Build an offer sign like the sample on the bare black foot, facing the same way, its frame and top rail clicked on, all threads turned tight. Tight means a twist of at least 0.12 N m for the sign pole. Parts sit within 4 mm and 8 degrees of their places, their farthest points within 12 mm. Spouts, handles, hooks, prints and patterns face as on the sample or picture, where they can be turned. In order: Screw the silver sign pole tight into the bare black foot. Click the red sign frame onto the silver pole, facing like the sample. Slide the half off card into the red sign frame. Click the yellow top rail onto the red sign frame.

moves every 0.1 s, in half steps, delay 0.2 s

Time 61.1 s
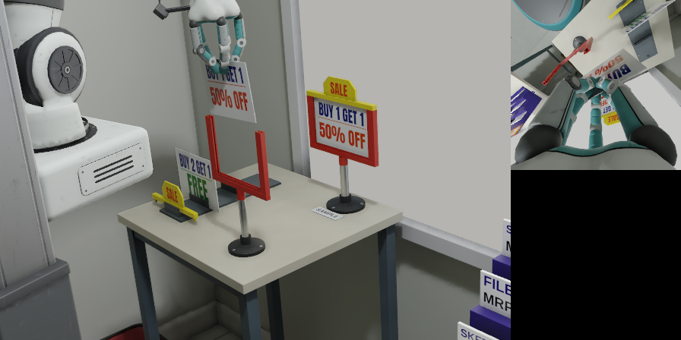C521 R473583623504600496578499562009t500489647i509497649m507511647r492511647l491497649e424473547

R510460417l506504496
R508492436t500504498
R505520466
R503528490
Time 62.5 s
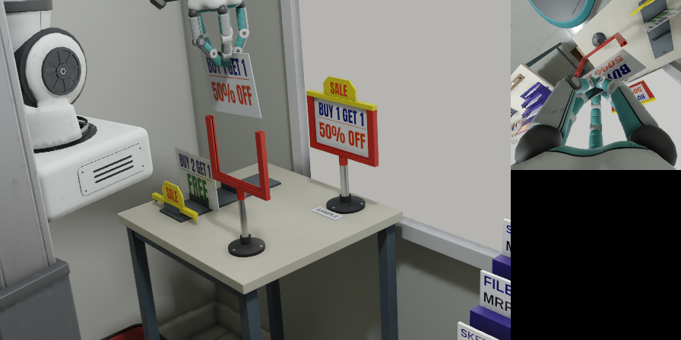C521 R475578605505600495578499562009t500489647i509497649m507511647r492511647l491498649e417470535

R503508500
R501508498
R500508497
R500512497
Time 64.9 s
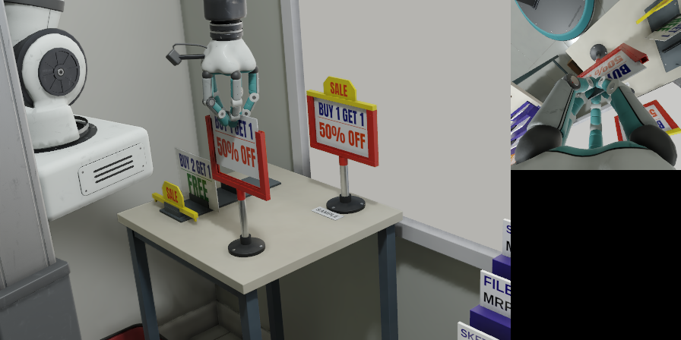C521 R476608604495600497579506561009t500488646i509497649m507510647r492511647l491498648e431475550

Rm496494497
R500508497l505505497
hold
hold
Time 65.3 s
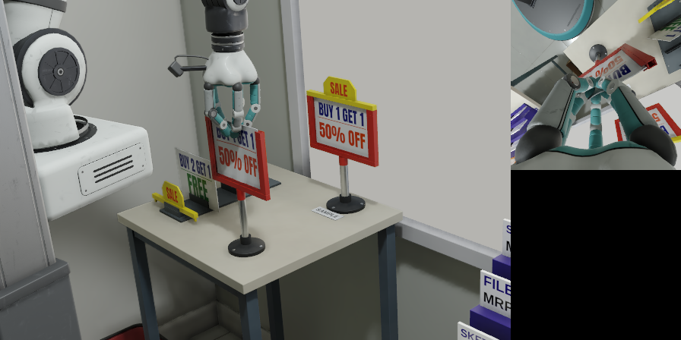C521 R476612604495600497579506561008t500488646i509497649m506510647r493511647l491497648e433476553

hold
R496506495t500502498i497506497m497495497r502497498l504505497
Rt500496500i505503499m501500499r499501499l496502499
R496506495t500487500i515500499m506507500r495507500l486499499
Rt500484500i519498499m509510500r493510500l482497499
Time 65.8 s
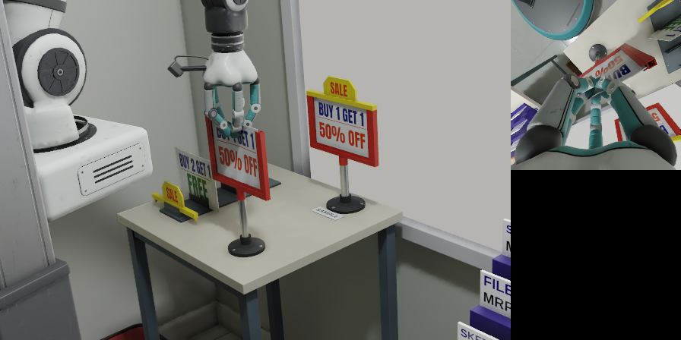C521 R476612604495600497579505561009t500488646i509497648m506510647r492511647l491497648e433476552

R498504496i519497500m509510501r492510501l482496500
Rt500494500i512496500m507508500l489496500
Ri504497500m502503500r498502500l497498500
R500488497t500499501i501498500m501502500r499502500l499498500
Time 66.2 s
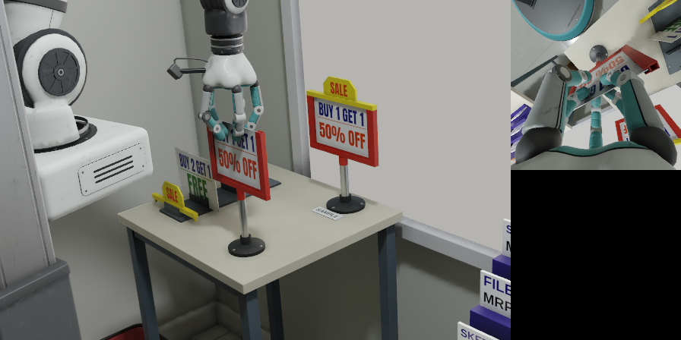C521 R476613604495600497579506561032t500474646i524496647m513518646r487519646l477496647e434476553

R500470497r499501500
R495448504i499499500
R483432520i499499500
R464438541t500501500
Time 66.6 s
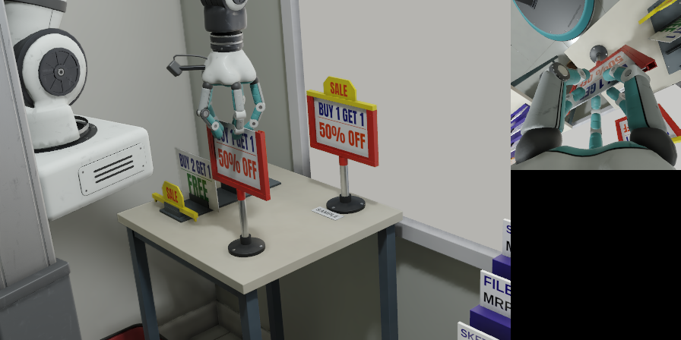C521 R476610604495600497579506561039t500471646i528493647m516522646r484522646l473493647e432475551

R446468562501500498500l501499500
R435496576i499499500
R431508581
R431510581501498498500
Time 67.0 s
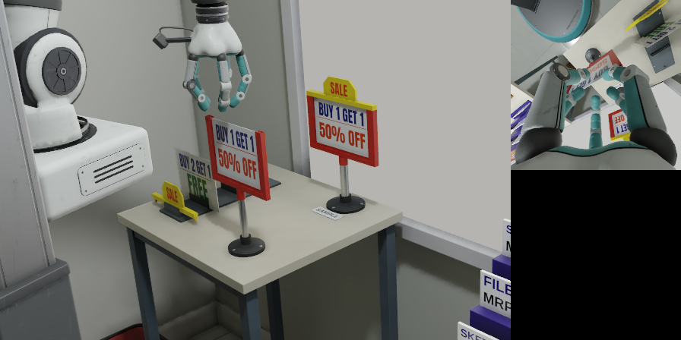C521 R468599612496600497579505561039t500472647i527492647m516522647r484522647l473492647e426473548

R431510581
R431510578503500500500
R431510578503500500500
R432518577
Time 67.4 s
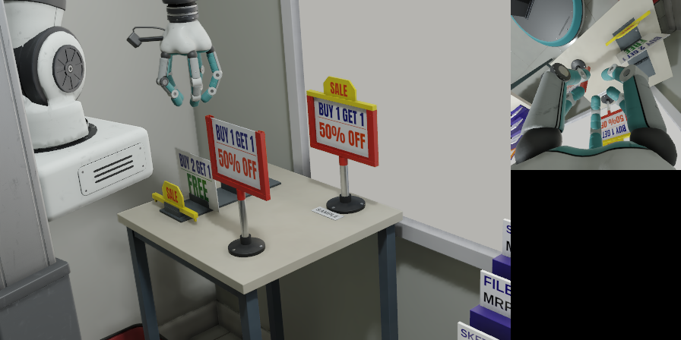C521 R454601630497600497579504561039t500472647i526491647m516522647r484522647l474491647e425476558

R438534573503500500500
R450556557504500498500
R469580534
R488598513503498500500
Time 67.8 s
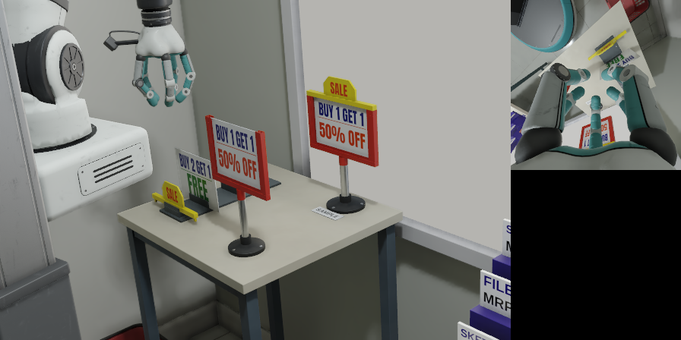C521 R439606647498600498579503561039t500472647i526491647m516522647r484522647l474491647e422481570

R497606500
R500604497503500500500
R500600497
R500586497
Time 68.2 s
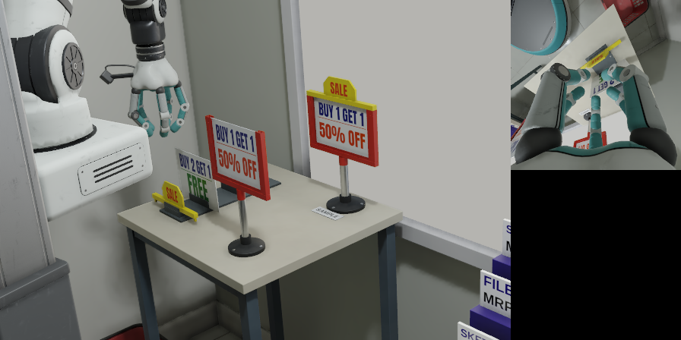C521 R435626652499600499579502562039t500472647i526491647m516522647r484522647l474491647e423489583

R501564496
R501538496
R501516496
hold
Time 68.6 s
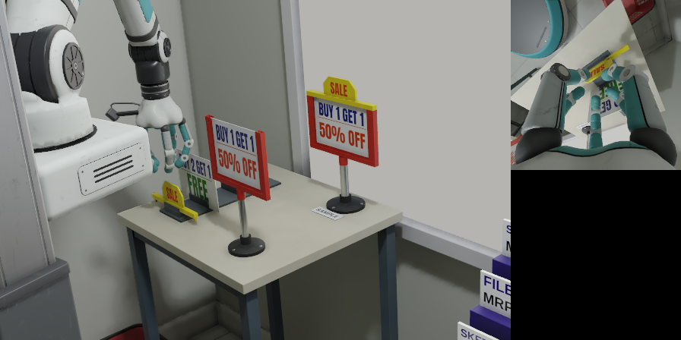C521 R435645652499600499579501562039t500472647i526491647m516522647r484522647l474491647e425499594

hold
hold
R501512498
R501526498501498498500
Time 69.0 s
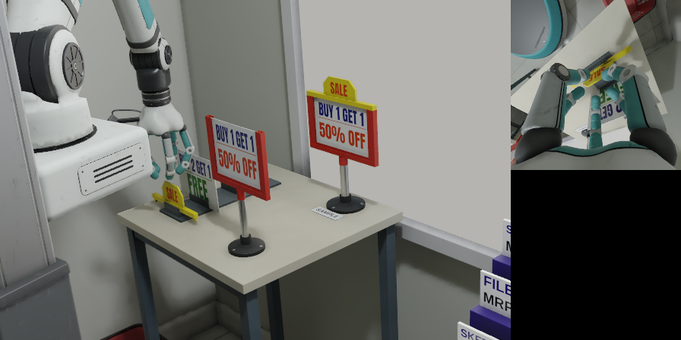C521 R435647652499600500579501562039t500472647i526491647m516522647r484522647l474491647e425500595

R501542498
R501552498
R501548498
R500538497t500502500i498501500m499499500r501499500l502501500
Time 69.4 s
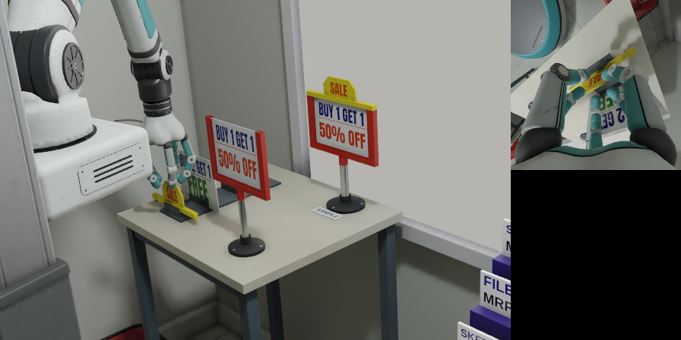C521 R435654652500600500578500562039t500472647i526491647m516522647r484522647l474491647e425504598

R500528497t500505500i495502500m497496500r503496500l505502500
R500522497i495502500
R501510498t500505500i494502500m497496500r503496500l505502500
R501502498t500505500i494502500m497496500r503496500l505502500
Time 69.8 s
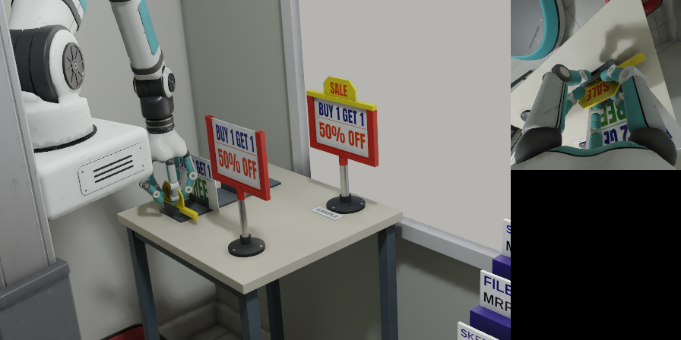C521 R435662652500600500578500562034t500475647i524492647m514520647r485521647l476492647e426510602

R503498500t500505500i494502500m497496500r503496500l505501500
Rt500505500i494502500m497496500r503496500l505501500
Rt500505500i494502500m497495500r503495500l506502500
R501498498t500505500i494502500m497495500r503495500l506502500
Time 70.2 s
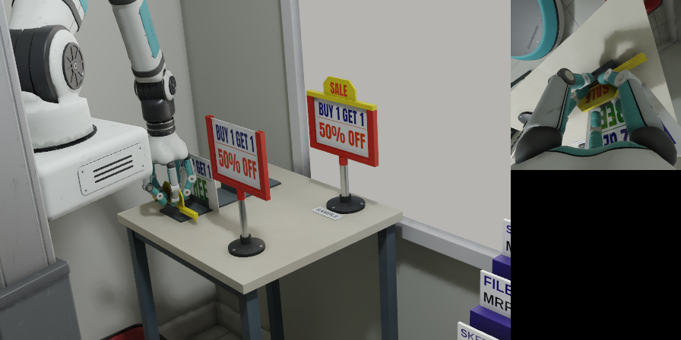C521 R435663652500600500578500562023t500481647i518495647m511516647r488516647l481494647e426512603

Rt500505500i494502499m497495500r503495500l506502500
Rt500505500i493502499m500499499r501499499l506502499
Rt500505500i492503499m500500499l507503499
Rt500505500i491503500l508503498
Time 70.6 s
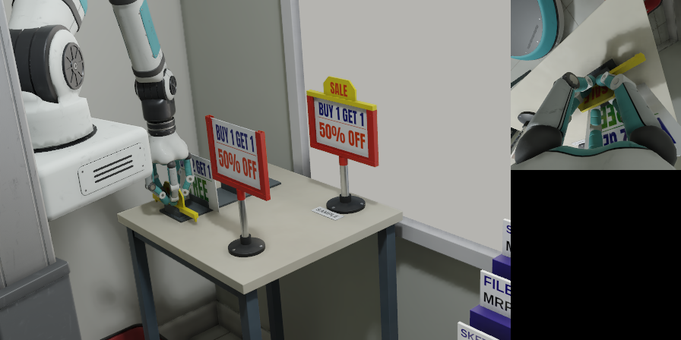C521 R436663652500600500578500562013t500487647i513495648m509512648r490512648l486495648e427512603

Rt500506499i491503500l509503500
Rt500507499l509503500
R501498498t500504498i491503495m497495498r503496498l509503496
R501484498t500505496i490503493m496494497r504494497l509503493
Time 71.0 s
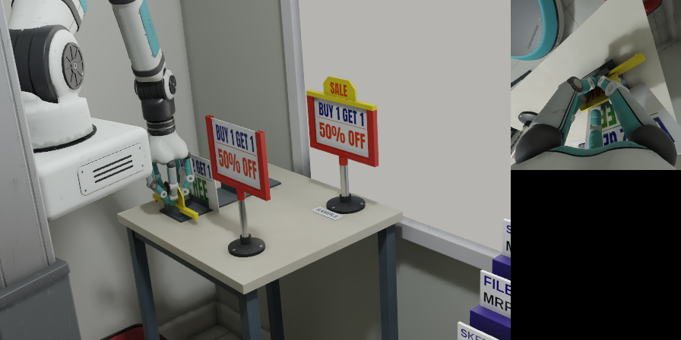C521 R435663652500600500578500562013t500490648i510497651m509514647r490514647l489496650e427512603

R501464498
R501434498t500504497r503495497
R500410497
R500394497i491503495l508502495
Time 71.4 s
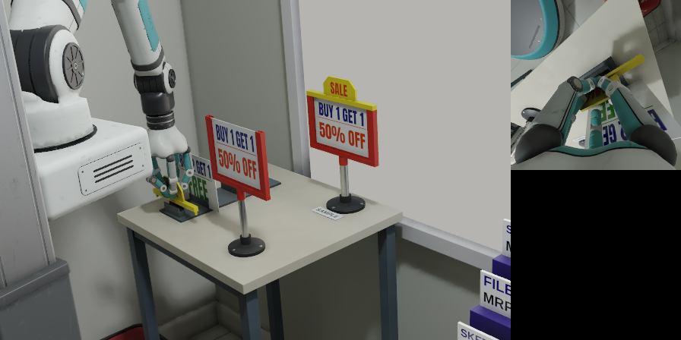C521 R436658652500600500578500562011t500491647i510497650m508513647r491513647l489497649e426509601

R500390497t500503498
R500388497l508503495
R501386498
R500386497m498495497
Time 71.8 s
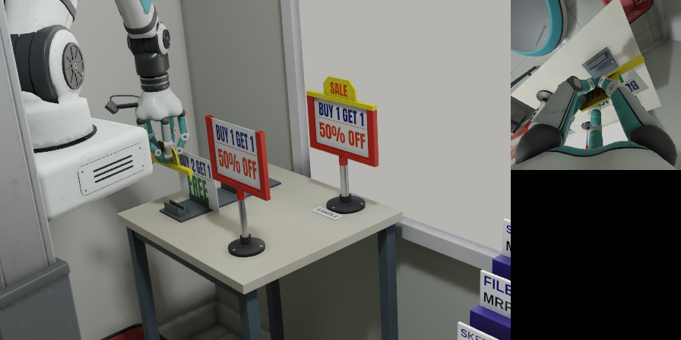C521 R435636652500600500578500562011t500491647i510497650m508513647r491513646l489497649e424496590

R501388496i492504495l507503495
R503390492t500503498
R512394484
R533416460500500500500l507503496
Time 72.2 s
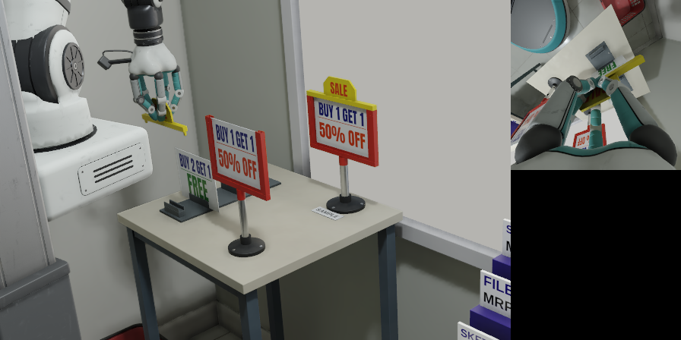C521 R435612652500600500578500562011t500491647i510497650m508513647r491513646l489497648e422484577

R554442435
R567470420
R572488414
R572496411
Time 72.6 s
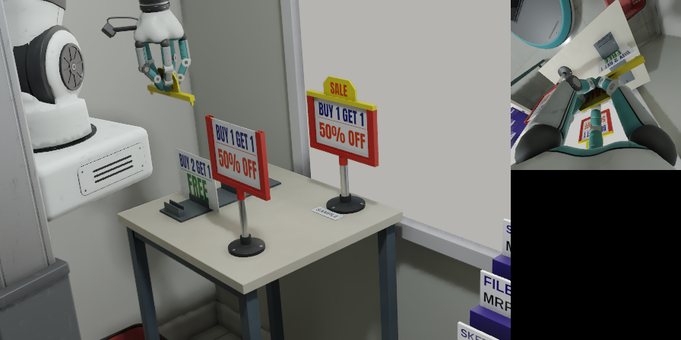C521 R444596642500600501578499562011t500490646i510497649m508513646r491513646l489497648e421477562

R571496413
R571494413i493504496
R572496414
R571498416
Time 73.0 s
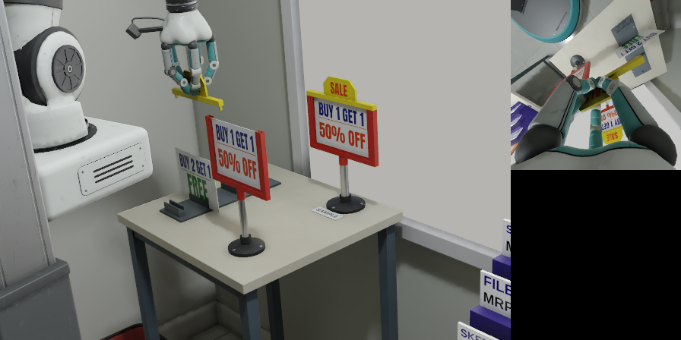C521 R459595624500600501578500562011t500490646i510497649m508513646r491513646l489497648e423473551

R565504421498498499500t500502498
R549512442
R530518463
R513514482l507504496
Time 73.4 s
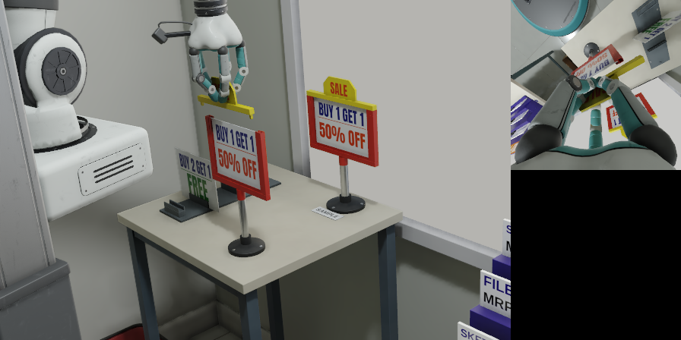C521 R473596607500600501578500563011t500490646i510497649m508513646r491513646l489496648e423472543

hold
R501500498i493505496
hold
hold
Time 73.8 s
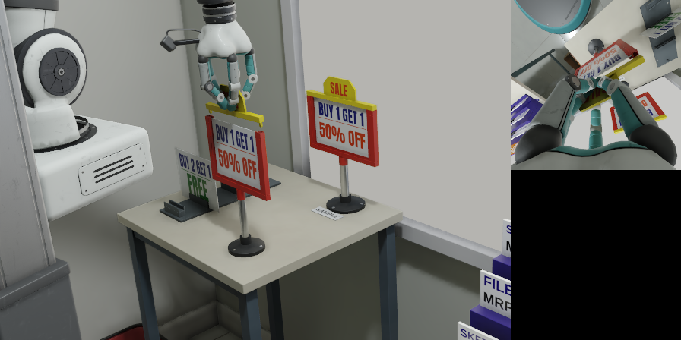C521 R476598604500600500578500563011t500490646i510497649m508513646r491513646l489497648e425472543

hold
hold
hold
Rl506504496
hold
R500498497
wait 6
R501498498500500503500
R500502500497500510500
R499506502495498516500
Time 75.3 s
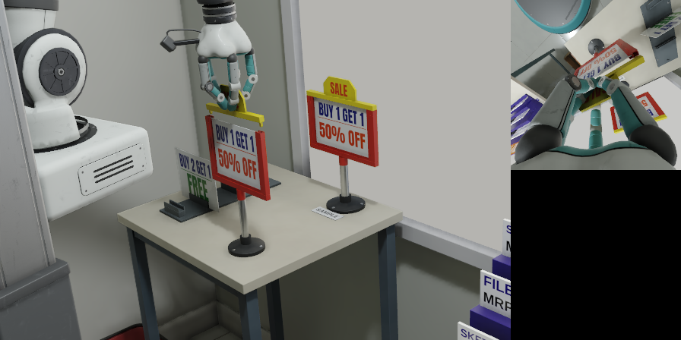C521 R476598604500600500578500563011t500490646i510498649m508513646r491513646l489497648e425472543

R500510500496498512500
R501510498
R500508497
R500508497
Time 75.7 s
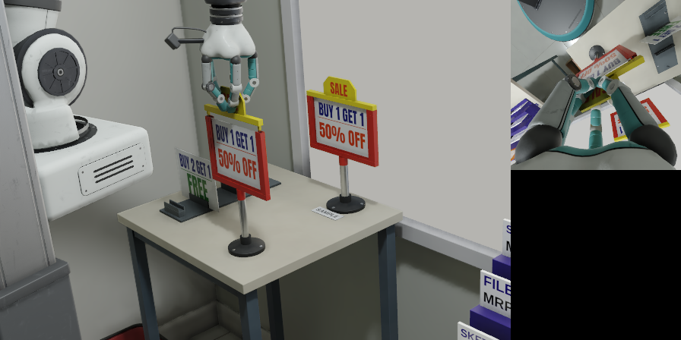C521 R476600605492600497577508564011t500490646i510498649m508513646r491513646l489497648e428473547

R500508497
R500508497
R500508497i494505496
R500512497
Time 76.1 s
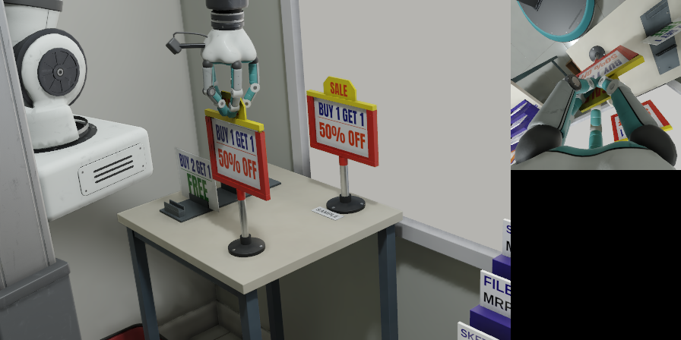C521 R476602605492600497577508564011t500490646i510497649m508513646r491513646l489497648e430474548

R500514497i494505496
R500516497
R500520497t500502498
R501500498500500500500
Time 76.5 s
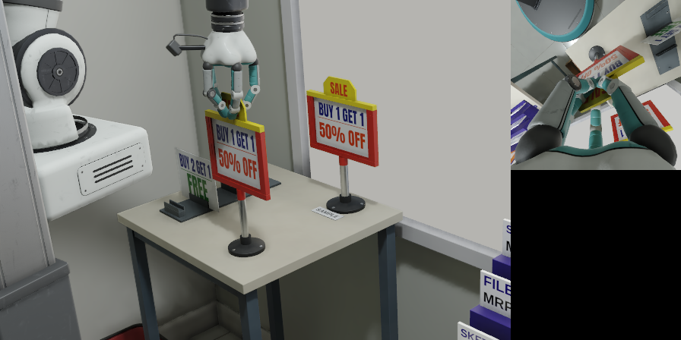C521 R476603605492600498577508564011t500490646i509497649m508513646r491512646l489497648e430474548

hold
hold
hold
hold
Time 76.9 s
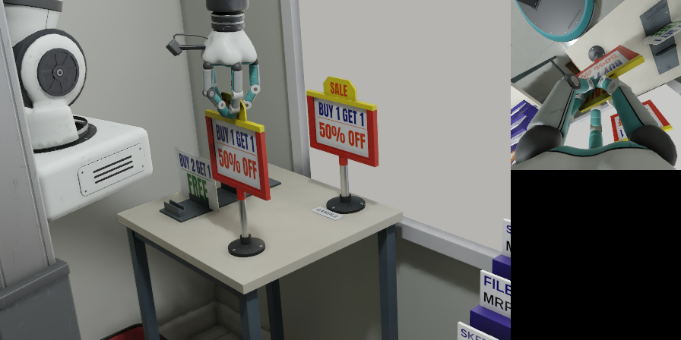C521 R476603605492600498577507564011t500490645i510497649m508513646r491512646l489496648e430474548

Rt500502499
hold
R500500497499500502500
R498498496
R498494496
hold
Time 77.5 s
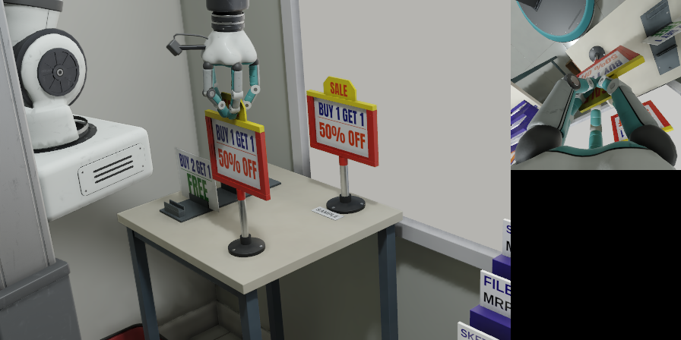C521 R476603605491600498577508564011t500490645i510497649m508513646r491512646l489497648e430474548

R498496496
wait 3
R497496498i495505497l506503497
R495496496t500496500i502503498m501499499r500499499l500501498
Rt500486501i513499499m505505500r496505500l490498499
Rt500481501i520496499m508508500r493508500l484495499
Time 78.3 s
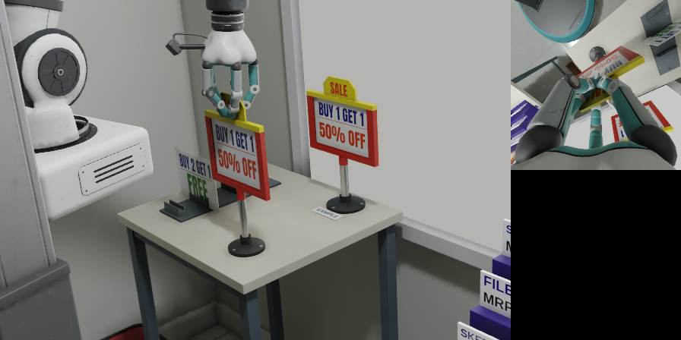C521 R475602604491600497577508564012t500490645i510498649m508514647r491513646l489497648e430474548

Ri519495499m508508500r493508500l484495500
Ri512495499m506506500
Rt500498500i504497499m503503500l495498500
R502492497t500498500i502498500m502502500r498503500l497498500
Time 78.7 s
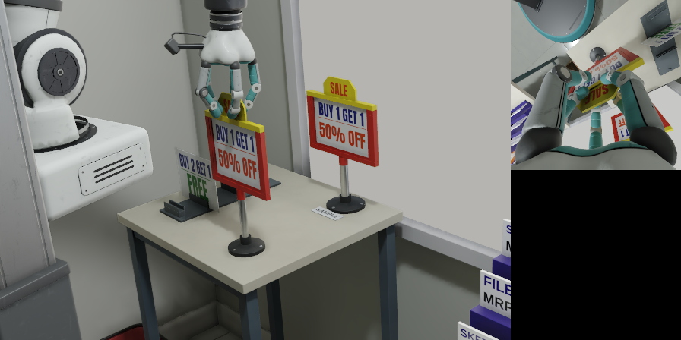C521 R475602604491600497577508564034t500473646i524496647m514520646r486520646l477494646e429474547

R501478496498500499500t500495500i504497500m503504500r497504500l495498500
R500458497500500497500t500492500i507496500m505507500r495507500l492497500
R498438499501500496500t500490500i510496500m506509500r494509500l490496500
R492432491502502494500t500490500i510496500m507509500r493509500l490496500
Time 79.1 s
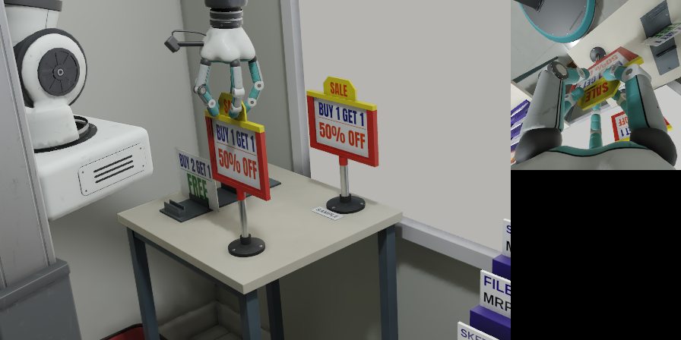C521 R475600604491600497577509564044t500469646i530492647m517524646r483524646l471491646e428473547

R474440475502502494500
R457456460502502494500t500497501i503498500
R448472453502500494500i501499500
R449486454502500494500
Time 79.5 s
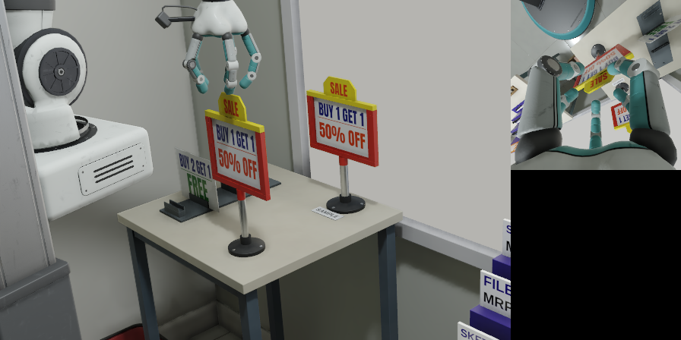C521 R473587602495600498578505563067t500458646i540488647m524533646r476533647l461487646e420471537

R460492463
R474494475
R488498489
hold
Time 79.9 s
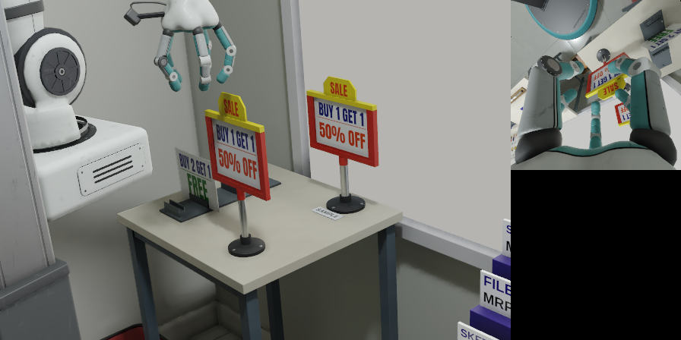C521 R462583593500600500578500563070t500457647i541487647m526535646r475535647l459487646e409470524

R501500498
hold
hold
hold
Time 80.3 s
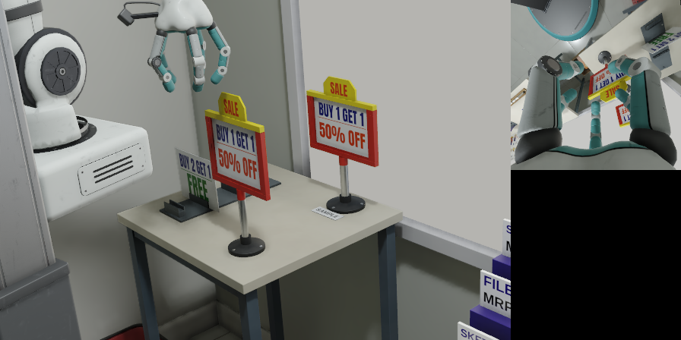C521 R461583592499600499578501563070t500457647i541487647m526535646r475535647l459487646e407470522

hold
R503500500
hold
hold
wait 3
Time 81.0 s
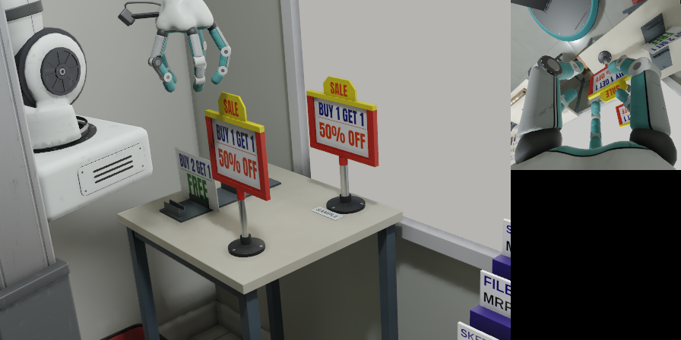C521 R461583592499600499578501563070t500457647i541487647m526535646r475535647l459487646e408470522

hold
hold
hold
hold
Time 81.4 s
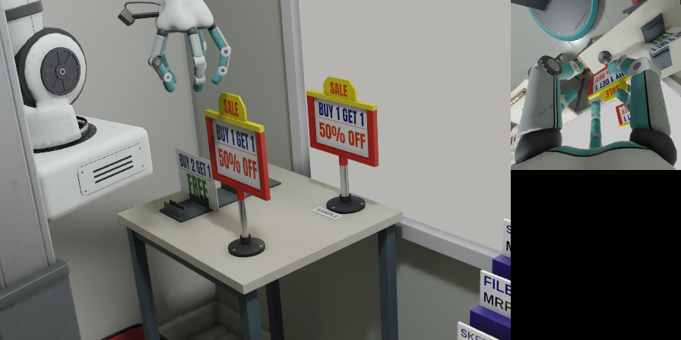C521 R461583592499600499578501563070t500457647i541487647m526535646r475535647l459487646e408470522

hold
hold
hold
hold
